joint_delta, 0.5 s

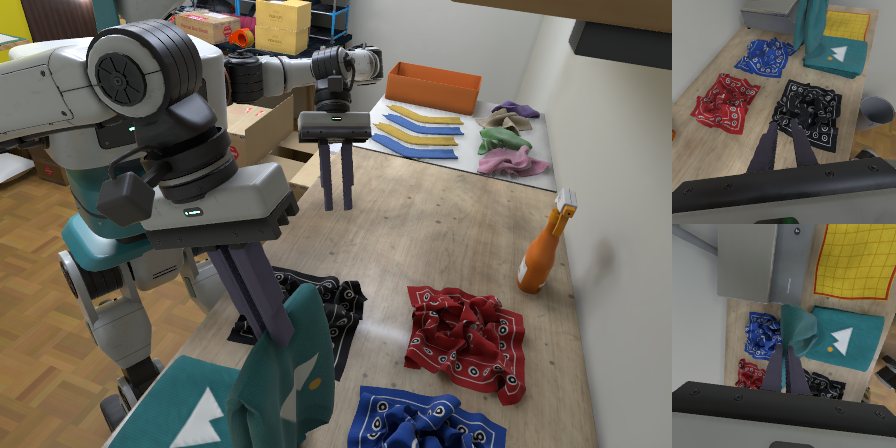R joints 112 18 -89 54 -81 86 -82, 653 -113 1125, 34 19 -92, -80 -45 -39, 7. L joints 95 76 -74 138 85 -70 34, 424 199 1033, 53 -33 -78, -52 -85 0, 24. Torso joints 326. Base. Camera 887 -285 1466, -56 59 -58, 68 73 9

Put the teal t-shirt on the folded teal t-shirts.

R486515497530490472512501 L494505499504491516495500 B500500500
